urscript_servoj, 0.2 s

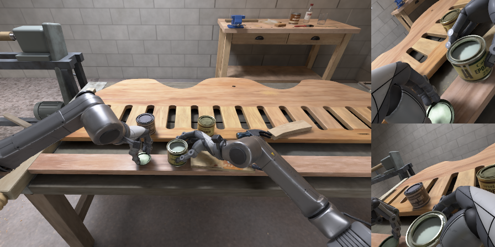R joints 33 30 -29 96 -118 43 -129, 626 33 91, -6 86 -51, 100 8 1, 64, tips 12 11 134, 25 90 135, 6 92 135, -11 90 132. L joints 48 53 -39 109 -128 76 -144, 608 156 83, 0 0 -100, -95 32 0, 39, tips 14 -23 134, 26 -76 136, 6 -80 135, -11 -45 61. Torso joints 619. Camera 143 2 577, 80 1 -61, 1 -100 0
servoj([0.5723, 0.5160, -0.5084, 1.6672, -2.0655, 0.7461, -2.2526]) # right
rq_move(97) # right
set_thumb([0.012, 0.011, 0.134]) # right
set_index([0.025, 0.090, 0.135]) # right
set_middle([0.006, 0.092, 0.135]) # right
set_ring([-0.011, 0.090, 0.132]) # right
servoj([0.8450, 0.9164, -0.6829, 1.8978, -2.2370, 1.3201, -2.5075]) # left
rq_move(160) # left
set_thumb([0.014, -0.023, 0.134]) # left
set_index([0.026, -0.076, 0.136]) # left
set_middle([0.006, -0.080, 0.135]) # left
set_ring([-0.011, -0.045, 0.061]) # left
set_torso([0.619])

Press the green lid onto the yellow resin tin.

servoj([0.5708, 0.5163, -0.5086, 1.6662, -2.0635, 0.7441, -2.2551]) # right
rq_move(134) # right
set_thumb([0.013, 0.042, 0.129]) # right
set_index([0.024, 0.073, 0.133]) # right
set_middle([0.007, 0.083, 0.134]) # right
set_ring([-0.011, 0.086, 0.131]) # right
servoj([0.9141, 0.9231, -0.6587, 1.9036, -2.1777, 1.3845, -2.5034]) # left
rq_move(195) # left
set_thumb([0.017, -0.052, 0.126]) # left
set_index([0.024, -0.061, 0.132]) # left
set_middle([0.006, -0.069, 0.132]) # left
set_ring([-0.011, -0.046, 0.060]) # left
